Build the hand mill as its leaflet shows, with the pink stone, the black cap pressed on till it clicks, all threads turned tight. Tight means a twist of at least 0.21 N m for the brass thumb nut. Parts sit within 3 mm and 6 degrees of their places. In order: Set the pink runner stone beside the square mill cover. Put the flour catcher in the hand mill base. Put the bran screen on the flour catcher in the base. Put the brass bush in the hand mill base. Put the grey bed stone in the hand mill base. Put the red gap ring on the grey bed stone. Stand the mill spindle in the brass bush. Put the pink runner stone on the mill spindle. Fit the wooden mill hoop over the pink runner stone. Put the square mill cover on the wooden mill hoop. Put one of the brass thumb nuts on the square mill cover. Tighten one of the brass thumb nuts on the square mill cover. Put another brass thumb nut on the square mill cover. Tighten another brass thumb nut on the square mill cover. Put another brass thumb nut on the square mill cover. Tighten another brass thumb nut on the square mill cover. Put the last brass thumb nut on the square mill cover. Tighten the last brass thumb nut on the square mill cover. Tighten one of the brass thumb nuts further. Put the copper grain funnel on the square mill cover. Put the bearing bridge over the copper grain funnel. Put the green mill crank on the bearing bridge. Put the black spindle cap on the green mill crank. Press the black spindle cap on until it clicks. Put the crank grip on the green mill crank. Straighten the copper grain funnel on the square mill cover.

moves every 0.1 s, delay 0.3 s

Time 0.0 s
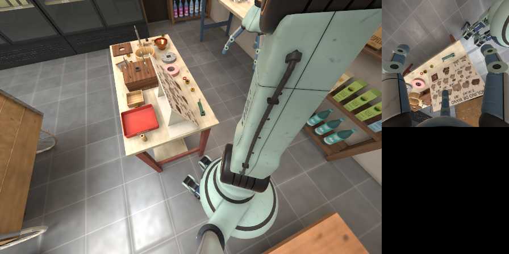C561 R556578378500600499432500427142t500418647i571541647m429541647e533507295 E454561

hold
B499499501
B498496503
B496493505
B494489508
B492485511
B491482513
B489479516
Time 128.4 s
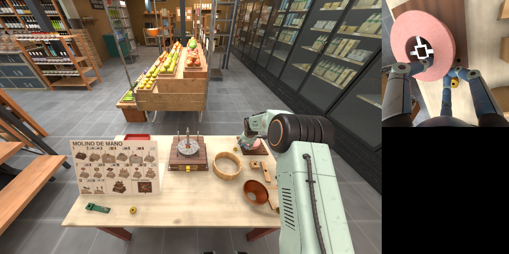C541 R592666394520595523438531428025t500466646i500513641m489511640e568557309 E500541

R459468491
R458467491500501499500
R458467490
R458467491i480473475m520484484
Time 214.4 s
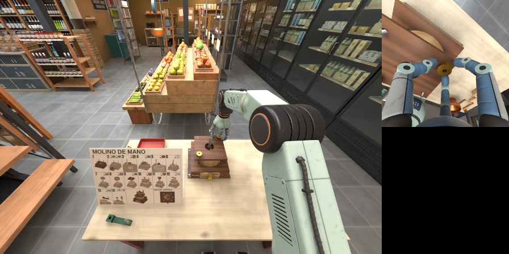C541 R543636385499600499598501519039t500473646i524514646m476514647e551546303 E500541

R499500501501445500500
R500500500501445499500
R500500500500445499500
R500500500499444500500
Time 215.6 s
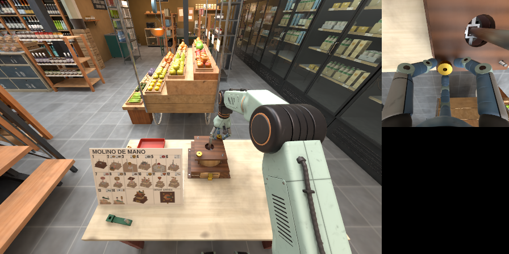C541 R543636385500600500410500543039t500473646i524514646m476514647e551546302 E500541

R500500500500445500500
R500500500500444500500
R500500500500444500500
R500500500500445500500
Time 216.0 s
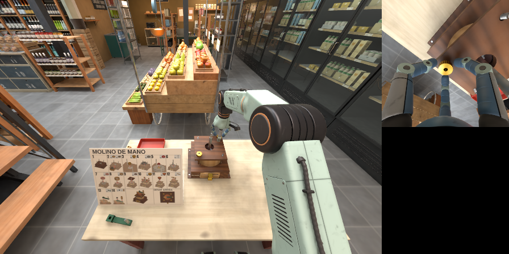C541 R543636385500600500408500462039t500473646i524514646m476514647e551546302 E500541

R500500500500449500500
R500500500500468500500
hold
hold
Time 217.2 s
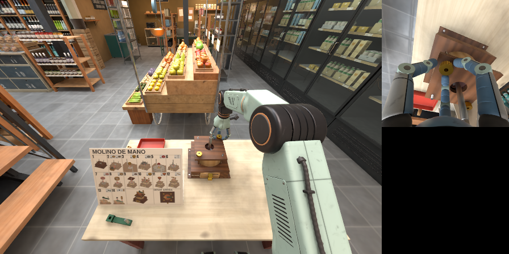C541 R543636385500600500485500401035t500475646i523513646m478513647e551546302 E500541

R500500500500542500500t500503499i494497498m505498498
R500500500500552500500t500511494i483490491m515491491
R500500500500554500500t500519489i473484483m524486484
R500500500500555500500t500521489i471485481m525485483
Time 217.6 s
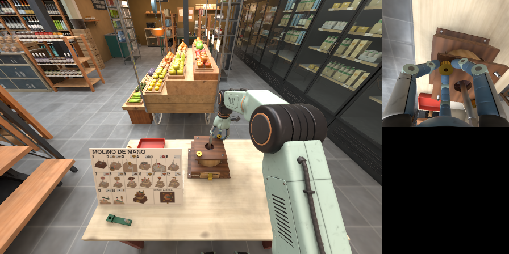C541 R543636385500600500461500408027t500479647i520511647m482510647e551546302 E500541

R500499500500556501500t500523487i467484477m528483479
R500499500500555501500t500525485i465484474m530481476
R499499501500554500500i465485475
R499499501500556500500
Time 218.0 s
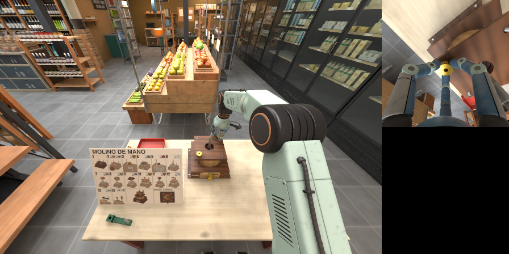C541 R543637385500600500406500466022t500481645i518508646m485510645e551546302 E500541

R499499501500556500500
R499499501500556500500
R499499501500555500500
R499499501501554501500
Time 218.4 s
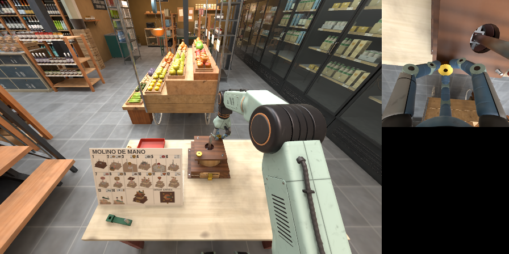C541 R543637385500600500412500547022t500481645i518507646m484510645e551546302 E500541

R500499501501554501500
R500499501500555500500i465486475m530481477
R499499501500556500500
R500499501500556500500
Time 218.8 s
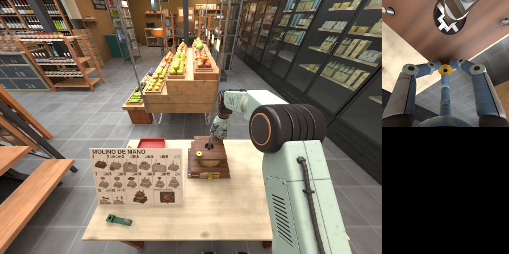C541 R543637384500600500474500597022t500481645i517507646m484509645e551546302 E500541

R500499501500555500500
R500499501501554500500i467486476
R500499501501555500500
R500499501500555500500
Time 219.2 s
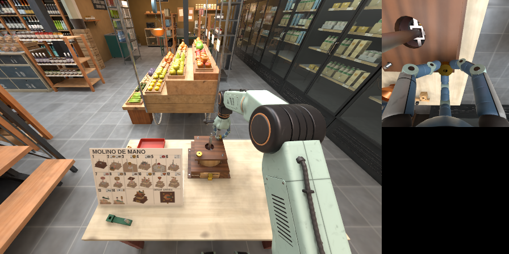C541 R543637384500600499555501583022t500481645i516508646m483509645e551546303 E500541

R500499501500556500500t500524486i468485477m531482477
R500499500501555500500
R500499500501555500500
R500499500500555501500
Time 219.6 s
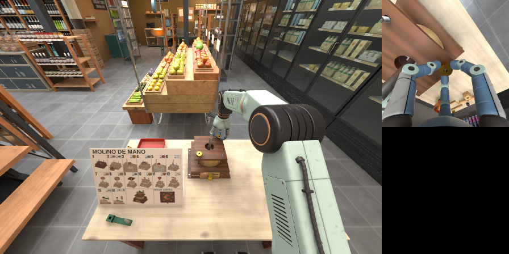C541 R543637385500600499599500516022t500482645i516509645m482508646e551546303 E500541

R500499500500556501500
R500499500500555500500
R500499500500551500500
R499499500500532500500
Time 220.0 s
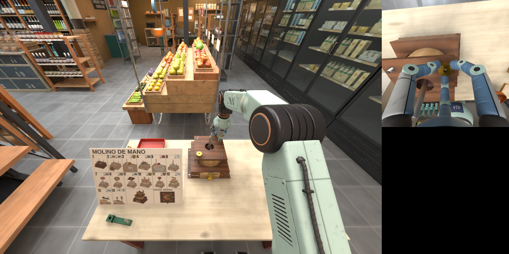C541 R543637385500600500578500437022t500482645i516509646m482508646e551546302 E500541

hold
hold
hold
Rt500512494i483491490m518491490
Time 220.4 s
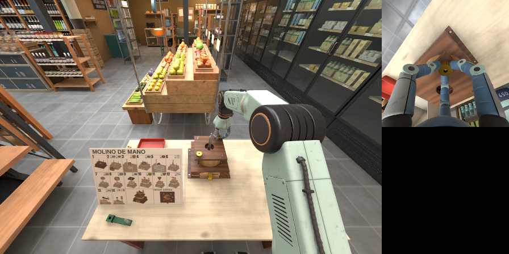C541 R543637385500600499529500404022t500482645i516510646m482508646e551546303 E500541

Rt500501500i499500500m501500500
Rt500498500i502501500m498501500
R499499500500495500500t500496500i503502500m497501500
R500500500500476500500t500496500i503502500m496501500
R500500500500457500500t500497500m497501500
R500500500500447500500i503501500m498502500
R500500500500445500500t500498500m498502500
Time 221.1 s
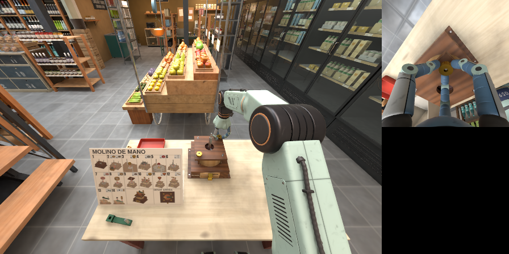C541 R543637385500600500531500405028t500479645i519511646m480510646e551546303 E500541

R500500500500444500500t500497501i502501500m499502500
R500500500501445500500i502501500
R501500500501445500500t500498501
R501500500500445500500
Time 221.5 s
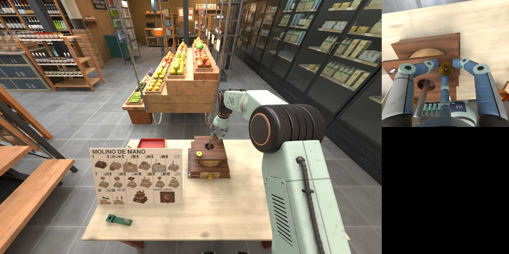C541 R543637385500600499587500451034t500476645i522513646m477512646e551546303 E500541

R500500500500445499500m499501500
R500500500500445499500
R500500500500445500500
R500500500499445500500
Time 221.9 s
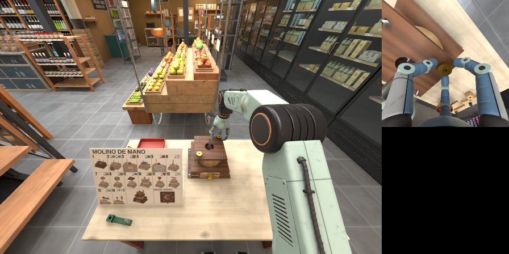C541 R543637385500600500595500532038t500473646i524514646m477513646e551546302 E500541

R500500500500445500500
R500500500500444500500
R500500500500444500500
R500500500500446500500
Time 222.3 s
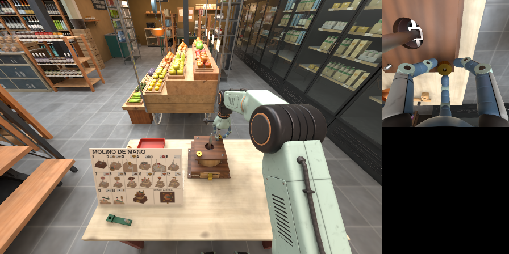C541 R543637385500600500540500591039t500473647i524514646m476514646e551546303 E500541

R500500500500444499500
R500500500500445499500
R500500500500445500500
R500500500500444500500
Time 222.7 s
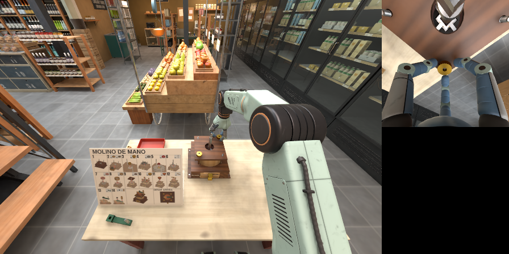C541 R543637385500600500459500591039t500473647i524514646m476514646e551546302 E500541

R500500500500444500500
R500500500500444500500
R500500500500444499500
R500500500500446499500
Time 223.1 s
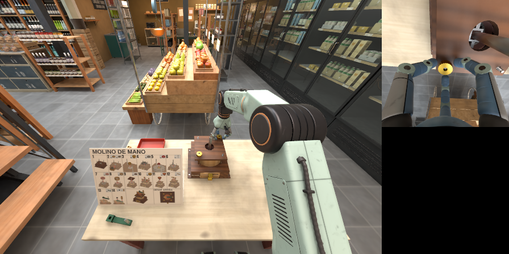C541 R543637385500600500405500531039t500473647i524514646m476514646e551546302 E500541

R500500500500445500500
R500500500500444500500
R500500500500445500500
R500500500500449500500
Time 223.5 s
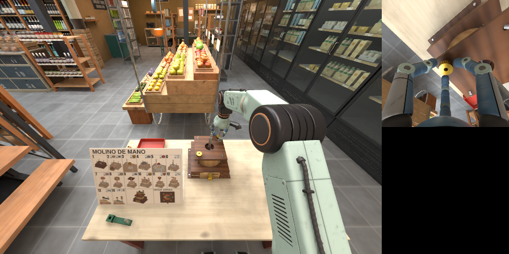C541 R543637385500600500414500450039t500473647i524514646m476514646e551546302 E500541

R500500500500468500500
R500500500500489500500
hold
hold
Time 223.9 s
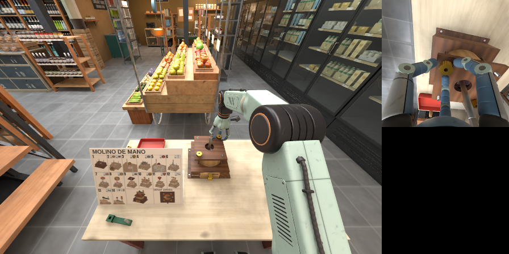C541 R543637385500600500478500403039t500473647i524514646m476514646e551546303 E500541

Rt500505500i496498500m504498500
Rm508496500
R500500500500501500500t500505500i496498500m505497500
R500500500500505500500t500505500i496498500m504498500
